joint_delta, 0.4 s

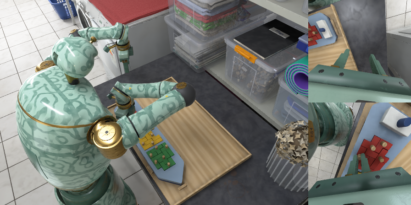R joints 114 12 -105 134 -122 90 -23, 315 -28 57, -1 0 -100, 88 47 0, 10. L joints 101 44 -69 114 144 -136 -97, 495 189 172, -1 0 -100, 61 79 -1, 60. Torso joints 161. Base. Camera -34 -723 1014, 40 54 -74, 75 -66 -7

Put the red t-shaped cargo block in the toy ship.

R500500499499500499499515 B500500500
